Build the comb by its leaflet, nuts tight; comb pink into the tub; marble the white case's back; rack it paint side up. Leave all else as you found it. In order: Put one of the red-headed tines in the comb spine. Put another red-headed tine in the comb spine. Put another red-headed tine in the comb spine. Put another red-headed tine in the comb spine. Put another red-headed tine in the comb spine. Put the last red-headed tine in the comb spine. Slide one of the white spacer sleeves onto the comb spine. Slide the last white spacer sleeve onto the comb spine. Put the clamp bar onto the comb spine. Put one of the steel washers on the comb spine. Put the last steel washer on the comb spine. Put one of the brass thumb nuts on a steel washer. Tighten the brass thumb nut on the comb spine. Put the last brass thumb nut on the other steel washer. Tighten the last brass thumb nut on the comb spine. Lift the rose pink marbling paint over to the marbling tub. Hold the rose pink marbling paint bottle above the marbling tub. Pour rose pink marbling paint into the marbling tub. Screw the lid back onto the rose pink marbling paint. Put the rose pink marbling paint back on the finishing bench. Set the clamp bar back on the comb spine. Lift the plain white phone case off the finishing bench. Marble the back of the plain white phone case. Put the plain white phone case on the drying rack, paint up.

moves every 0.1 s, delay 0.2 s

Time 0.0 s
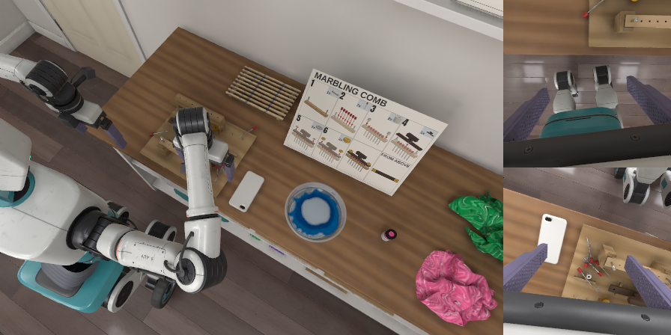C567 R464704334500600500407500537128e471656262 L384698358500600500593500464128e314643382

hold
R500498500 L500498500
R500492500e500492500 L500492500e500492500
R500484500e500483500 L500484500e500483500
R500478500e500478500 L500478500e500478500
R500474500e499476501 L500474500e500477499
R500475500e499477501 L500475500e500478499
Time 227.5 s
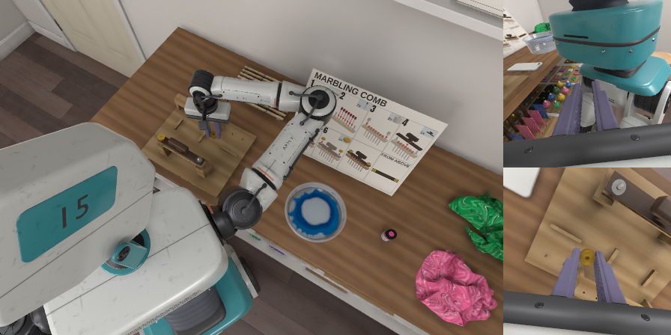C567 R463723374500600500400500509024e536655357 L392726290593525474473499404017e308679242

R490475472499458500500e493485501
R486491470499459499500
R483507469499462499500
R482517470499466500500
R486516478499475501500
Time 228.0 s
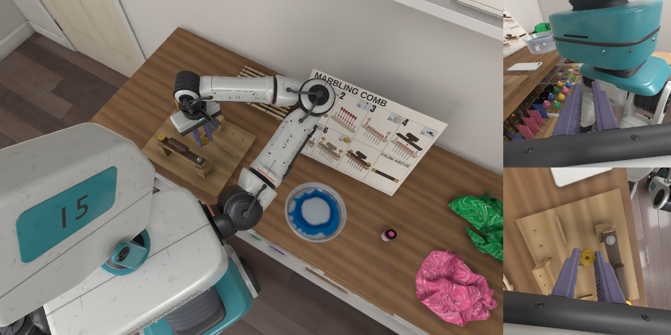C567 R458710359501600500423501436024e533649357 L392726290593525474473499404017e308679242

R491510486499484501500
R496505493500492501500
hold
hold
hold
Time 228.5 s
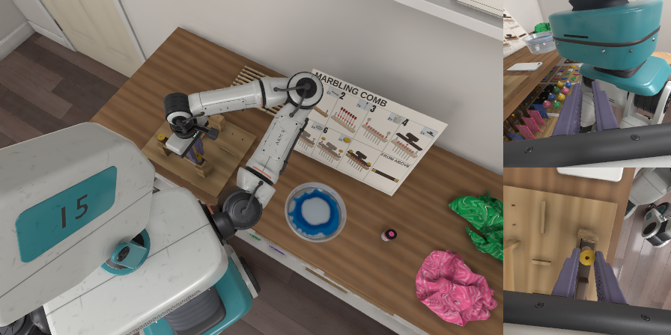C567 R453716350501600500449500414024e527648361 L392726290593525474473499404017e308679242

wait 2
R500501501499500500500
R500503501
R500505500
R500506500
R500506500
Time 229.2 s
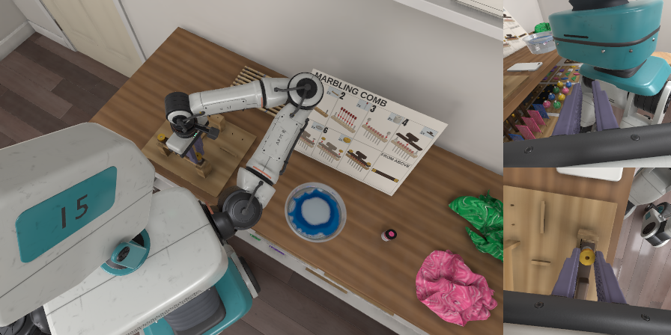C567 R453717351500600499449499414024e527649361 L392726290593525474473499404017e308679242

R501505500
hold
hold
hold
R499500500
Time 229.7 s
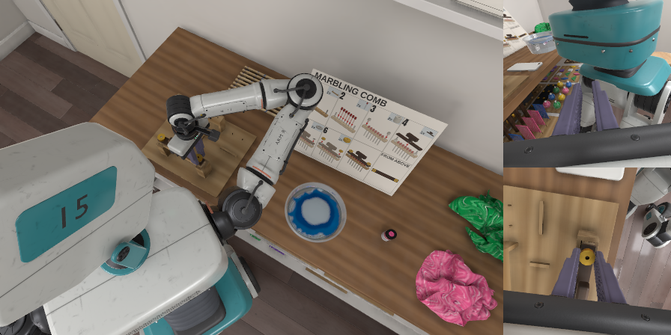C567 R453719351500600499449499414024e527650362 L392726290593525474473499404017e308679242

Re500498500
R500501501
hold
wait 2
R500500500500515500490
R500500500500530500500e500497499
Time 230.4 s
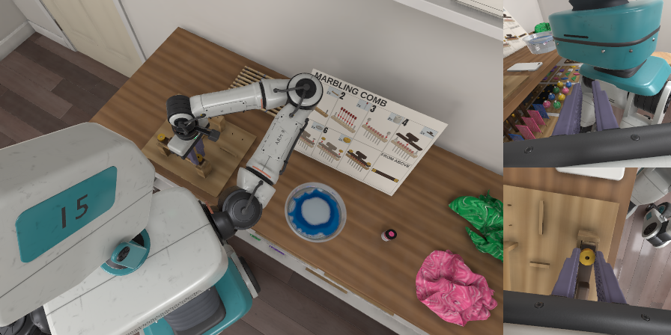C567 R453720351500600499449499414024e527650361 L392726290593525474473499404017e308679242

R500500500500541500500
R500500500500549500500e501495498
R500500500500552500500
R499500500500553500500
R499500500500553500500e501494498
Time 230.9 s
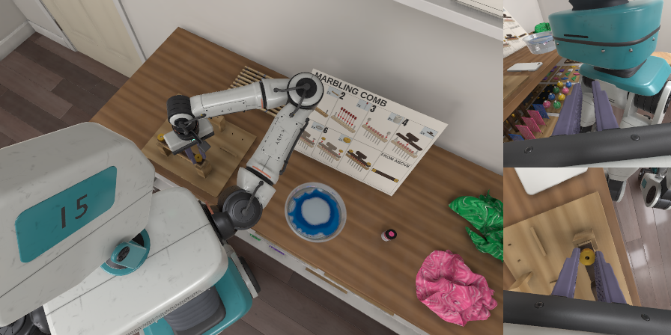C567 R453720351500600499406500467024e527648361 L392726290593525474473499404017e308679242

R499500500500553500500
R500500499500553500500
R500500500500553500500e501496498
R500500500499553501500
R499499500499553500500
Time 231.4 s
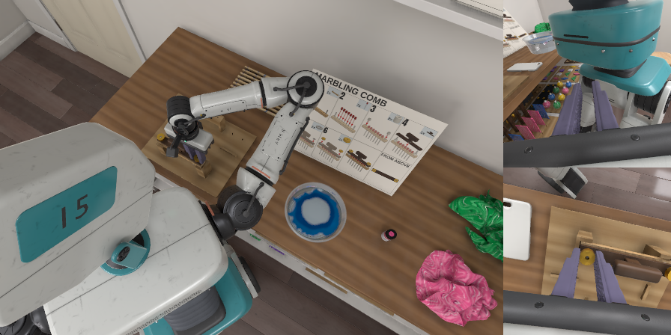C567 R453720351500600500422500562024e527645360 L392726290593525474473499404017e308679242

R499500500500553500500e498494499
R499500500500553500500
R500500501500553500500e499492497
R500500501500553500500
R499500500500553500500
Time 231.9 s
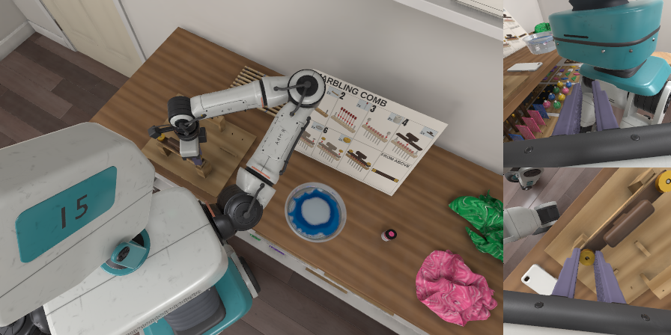C567 R453720351499600500501500600023e527644359 L392726290593525474473500404017e308679242

R499500500500553500500
R499500501500553500500e497492498
R500500501500553500500
R500499501500553500500
R499500500500553500500
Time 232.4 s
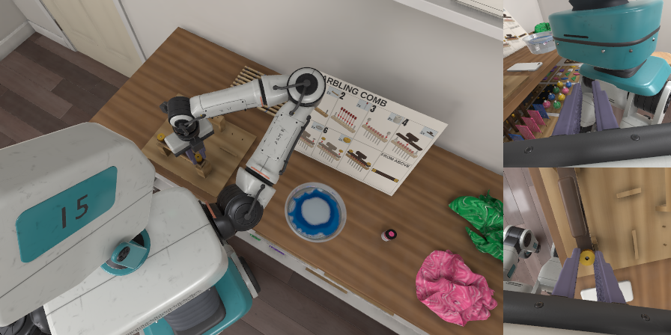C567 R453720351500600500590500543023e527640358 L392726290593525474473499404017e308679242

R499500500500553499500e498500502
R500500500500553500500
R500500500500553500500
R500500500500552500511e498492497
R500500500500543500500
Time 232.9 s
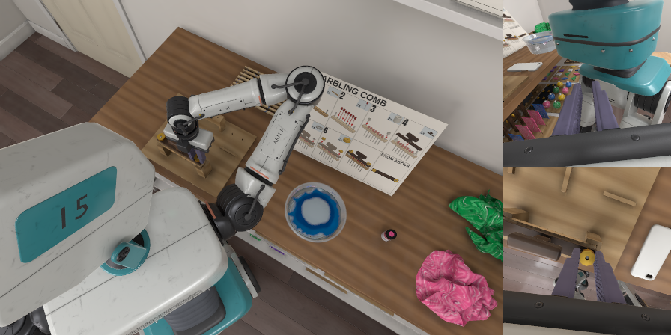C567 R453720351500600500589500455023e526639358 L392726290593525474473499404017e308679242

R500500500499531500500
R500500500499517500500
hold
hold
hold
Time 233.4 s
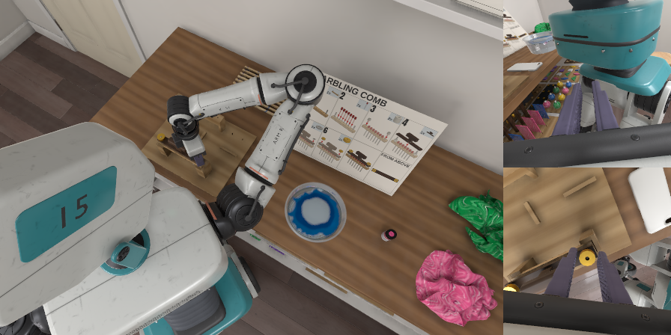C567 R453720351500600499540499409034e526637357 L392726290593525474473499404017e308679242

hold
R500500500500486500500
R500500500500470500500
R500500500501458500500e500503501
R500500500501450500500
R500499500500447500500
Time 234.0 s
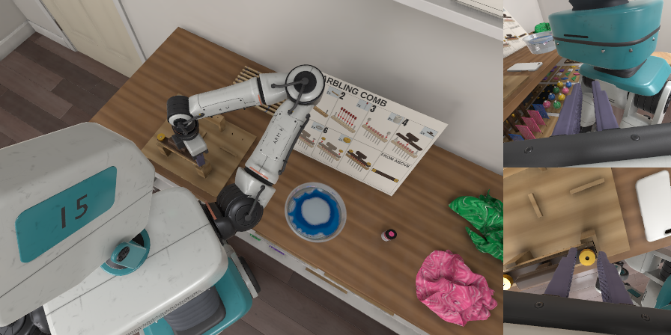C567 R453720351500600499559499419034e526638358 L392726290593525474473499404017e308679242

R500500500500447500500e502505502
R500500500500447500500
R500500500500446500500
R500500500500446501500e502506501
R500500500500446501500
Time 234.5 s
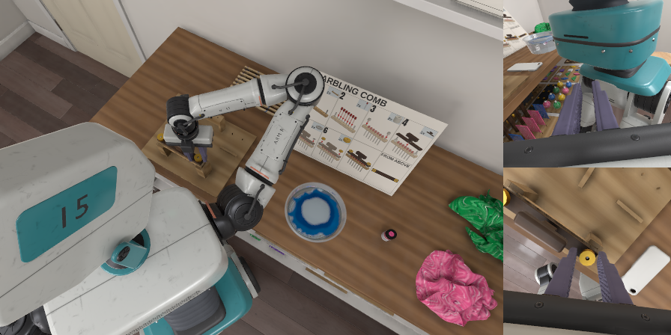C567 R453720351501600500600499505034e526641359 L392726290593525474473499404017e308679242

R500500500500447500500
R500501500500447500500e500504501
R500500500500446500500
R500500500500446500500
R500500500500447500500
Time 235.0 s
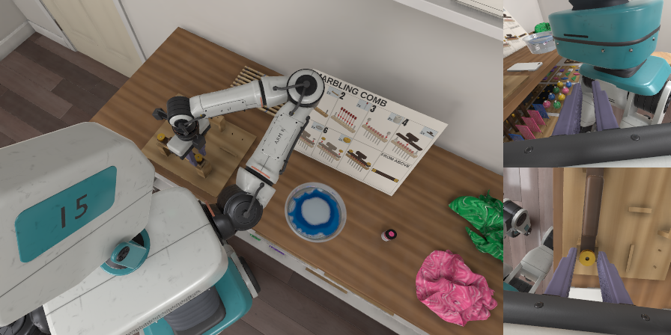C567 R453720351500600500548500588034e527644360 L392726290593525474473499404017e308679242

R500500500500447500500e501503501
R500500500500446500500
R500500500500446500500
R500500500500447500500e501504501
R500500500500447500500
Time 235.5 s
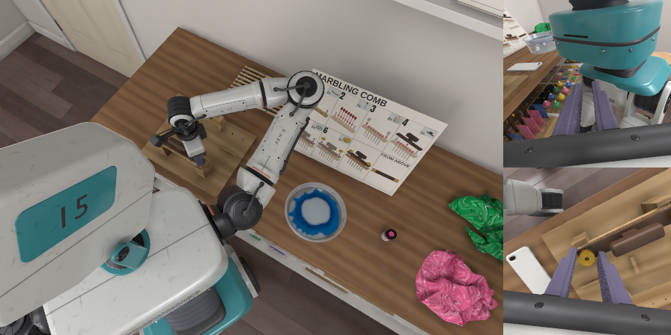C567 R453720351500600500449500586034e527647361 L392726290593525474473499404017e308679242

R500500500500446500500e500503501
R500500500499446500500
R500500500500447500500e500502501
R500500500500447500500
R500500500500446500500
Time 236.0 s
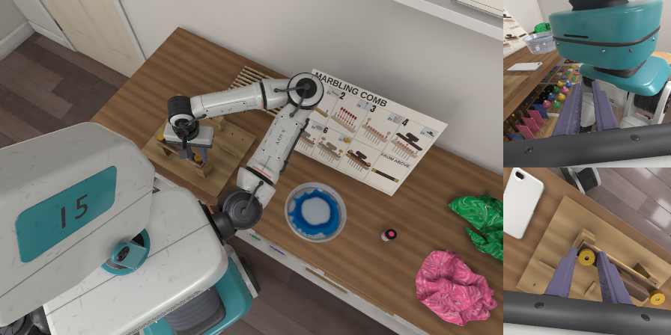C567 R453720351500600499400500501034e527649361 L392726290593525474473499404017e308679242

R500500500500446500500e500503501
R500500500500447500500
R500500500500448500466
R500500500500457500500e500501501
R500500500500469500500
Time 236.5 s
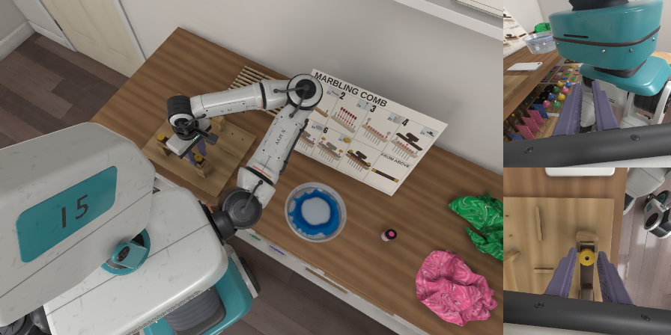C567 R453720351500600499446499416034e527651362 L392726290593525474473499404017e308679242

R500500500500483500500
hold
hold
hold
hold
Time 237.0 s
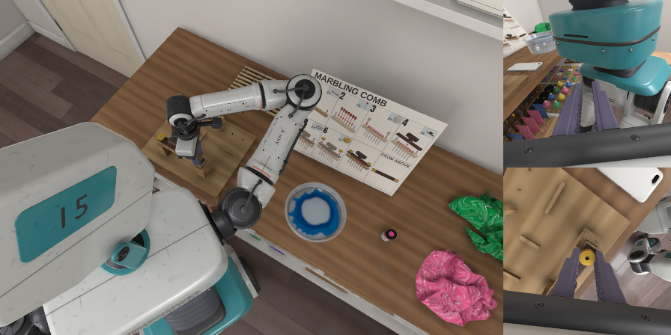C567 R453720351501600499493499400024e527652362 L392726290593525474473499404017e308679242

R500500500500514500500
R500500500500530500500
R500500500500542500500e501496498
R500500500500550500500
R500501500500553500500
R500501500500553500500e499497499
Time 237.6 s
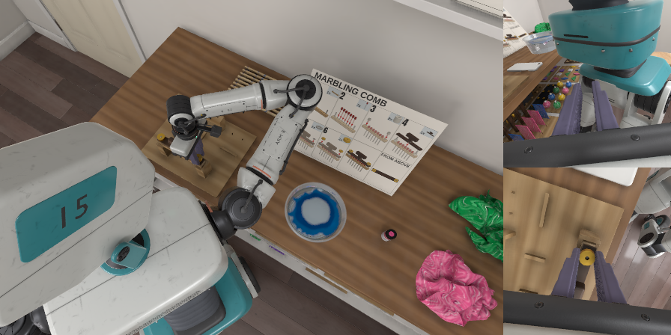C567 R453720351500600499455499411024e527651362 L392726290593525474473499404017e308679242

R500501500500553500500
R500501500500554500500e500495498
R500501500499554500500
R500501500499554499500
R500501500500554499500e498495500
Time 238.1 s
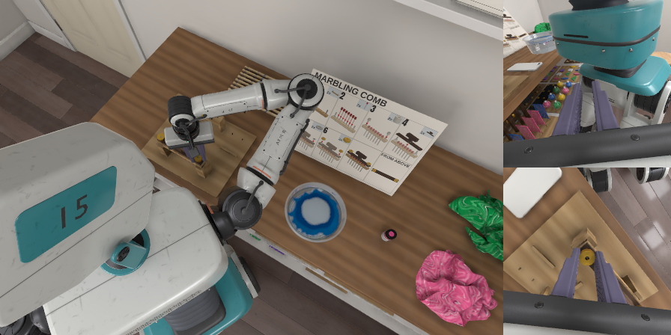C567 R453720351499600499400499502024e528649361 L392726290593525474473499404017e308679242

R500501500500553500500
R499501500500553500500e499495499
R499501500500554500500
R499501500500554499500e498494500
R500501500499553500500
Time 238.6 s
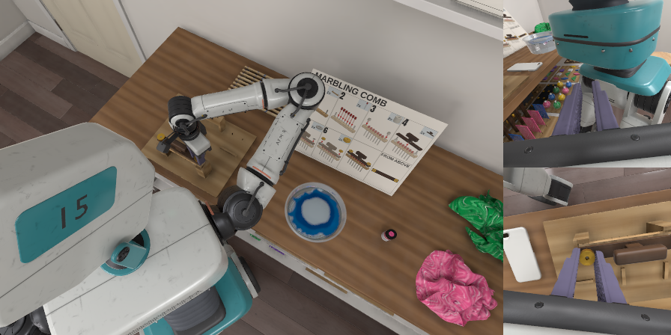C567 R453720351499600500450500586024e528647360 L392726290593525474473499404017e308679242

R499501500499553500500e499494498
R499501500500554500500
R499501500500554500500
R499501500499554500500e499495499
R500501500500554500500
